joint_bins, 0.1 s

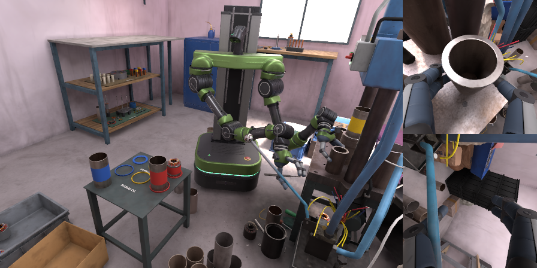R joints -44 50 69 -28 -94 8, 722 246 527, 91 25 -33, 19 44 87, 80, tips 0 -50 146, 12 47 147, -12 48 146. L joints 42 21 129 53 -103 90, 549 484 550, 70 33 -63, 43 -90 0, 63, tips 0 41 145, 12 -40 147, -12 -39 147. Torso joints 10. Base. Camera 1541 -83 1119, -89 -7 -45, -10 99 4

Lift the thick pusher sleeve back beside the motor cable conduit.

128 128 128 128 128 128 132 128 128 128 128 128 128 128 128 128 128 128 128 128 128 128 134 128 129 128 128 127 128 128 127 128 128 128 128 128
